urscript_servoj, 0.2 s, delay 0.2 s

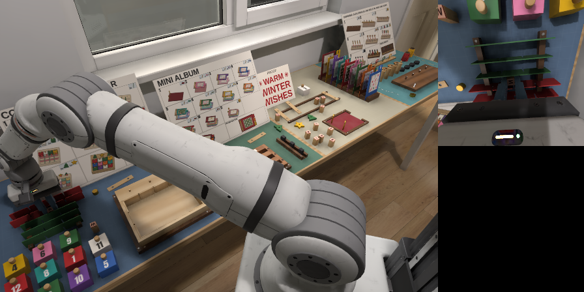R joints 8 68 59 0 52 34, 757 -98 770, 1 0 -100, 67 74 1, 15. Torso joints 504. Base. Camera 133 238 1416, 21 -73 -65, -97 -26 -3
servoj([0.1408, 1.1898, 1.0317, 0.0063, 0.9143, 0.5869])
rq_move(221)
set_torso([0.504])
set_base([0.000, 0.000, 0.0000])

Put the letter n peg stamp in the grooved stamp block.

servoj([0.1401, 1.1533, 1.0483, 0.0063, 0.9339, 0.5878])
rq_move(239)
